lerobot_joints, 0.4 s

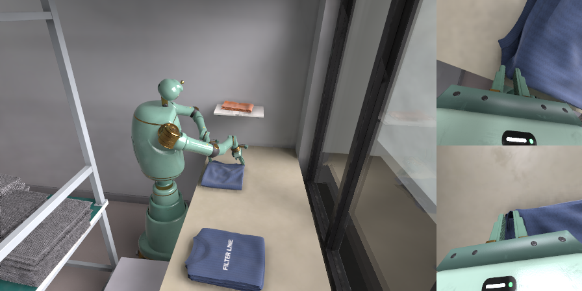R joints 63 -9 -71 45 50 -84 -78, 600 28 841, 43 -8 -90, -34 -94 -8, 18. L joints 72 38 -105 120 72 -85 -73, 366 123 840, 19 -7 -98, -16 -99 4, 19. Torso joints 362. Base. Camera 6 -1559 1877, 22 86 -47, 97 -24 1
{"right_j1.pos": 62.6, "right_j2.pos": -9.5, "right_j3.pos": -71.2, "right_j4.pos": 45.0, "right_j5.pos": 50.3, "right_j6.pos": -84.5, "right_j7.pos": -77.7, "right_grip.pos": 17, "left_j1.pos": 72.3, "left_j2.pos": 38.2, "left_j3.pos": -104.5, "left_j4.pos": 120.3, "left_j5.pos": 71.8, "left_j6.pos": -84.9, "left_j7.pos": -72.9, "left_grip.pos": 17, "t1.pos": 362.1, "forward.pos": 0.0, "left.pos": 0.0, "turn_left.pos": 0.0}

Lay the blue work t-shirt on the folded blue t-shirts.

{"right_j1.pos": 62.8, "right_j2.pos": -9.5, "right_j3.pos": -71.1, "right_j4.pos": 45.3, "right_j5.pos": 50.5, "right_j6.pos": -85.0, "right_j7.pos": -77.4, "right_grip.pos": 19, "left_j1.pos": 72.5, "left_j2.pos": 38.3, "left_j3.pos": -104.5, "left_j4.pos": 120.6, "left_j5.pos": 72.2, "left_j6.pos": -85.4, "left_j7.pos": -71.6, "left_grip.pos": 20, "t1.pos": 362.1, "forward.pos": 0.1, "left.pos": 0.2, "turn_left.pos": 0.0}
